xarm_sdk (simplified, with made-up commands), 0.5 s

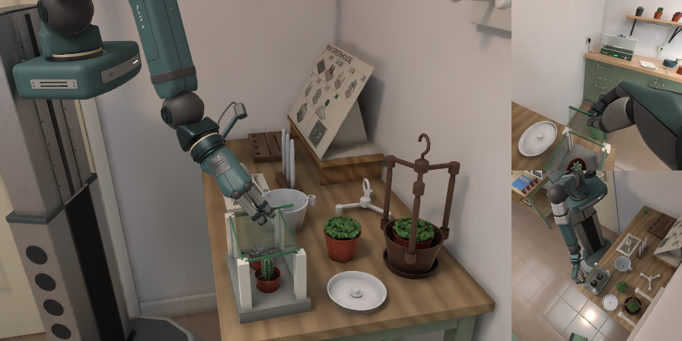R 552 -311 234, 50 17 -85, 33 -94 1, 0, tips 15 41 124, 24 54 125, 6 55 125. Base. Camera 679 -990 652, -18 88 -43, 98 17 -5
arm.set_servo_cartesian([552.4, -310.9, 234.4, 179.4, -31.9, 19.8])
arm.set_gripper_position(0)
arm.move_thumb(15.0, 41.0, 124.5)
arm.move_index(24.0, 54.0, 125.3)
arm.move_middle(6.1, 54.6, 125.0)
base.move(0.0, 0.0, 0.0)

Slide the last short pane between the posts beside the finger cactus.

arm.set_servo_cartesian([552.8, -310.8, 220.4, 179.4, -32.0, 19.9])
arm.move_thumb(16.2, 52.7, 119.8)
arm.move_index(22.9, 48.5, 123.7)
arm.move_middle(5.7, 48.7, 122.1)
